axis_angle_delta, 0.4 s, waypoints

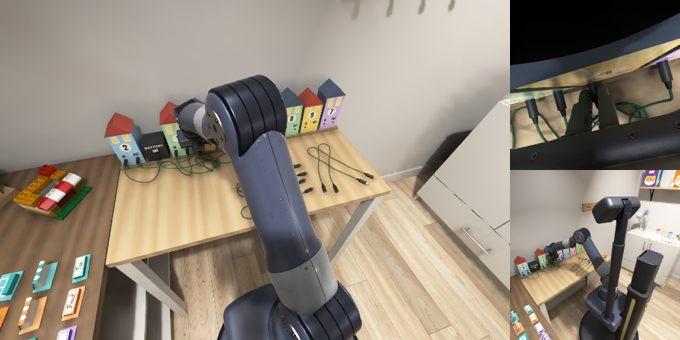R 655 153 49, 42 -1 -91, -1 -100 0, 11. Base. Head -16 48. Camera 16 131 600, 64 -19 -74, -28 -96 0

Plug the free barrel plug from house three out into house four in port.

position: 0.1 0.1 0.0; rotation: 0.42 -0.90 0.11 0.8; gripper: 2.4
base: 0.0 0.0 0.0
head: 0.6 0.0
